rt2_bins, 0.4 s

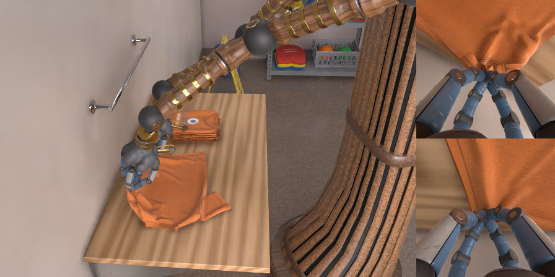R 768 -226 62, 24 -7 -97, 85 49 18, 1, tips 0 -11 179, 15 1 179, 0 10 179, -16 0 179. L 849 31 122, 31 -9 -94, -82 48 -32, 1, tips 0 12 179, 14 1 179, -1 -9 179, -15 0 180. Base. Camera 788 1174 1080, -14 -81 -57, -98 20 -3

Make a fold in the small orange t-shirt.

0 133 127 124 126 130 134 255 128 128 128 128 128 128 128 128 128 128 128 128 112 132 124 129 137 134 255 128 128 128 128 128 128 128 128 128 128 128 128 128 128 128
